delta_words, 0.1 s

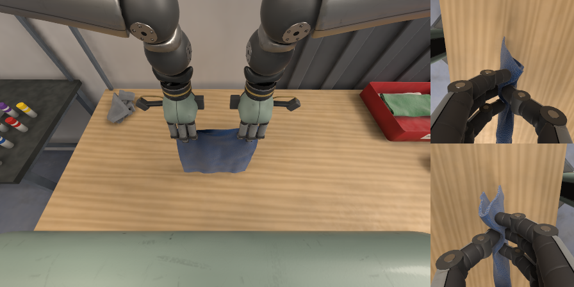R 91 397 290, 0 100 0, 0 0 -100, 3, tips 0 -12 145, 23 1 145, 0 9 147, -23 0 146. L -79 398 289, 0 100 -1, 1 1 100, 2, tips 0 9 144, 23 1 145, 0 -11 147, -23 -2 146. Base. Head 0 57. Camera 1497, 0 84 54, 100 0 0

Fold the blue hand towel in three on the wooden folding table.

R left 1 down 7 near 4 close 3t500511495i500499499m500492497r500496498 L left 1 down 7 near 4 close 2t500492496i500500500m500507497r500504497 B500500500
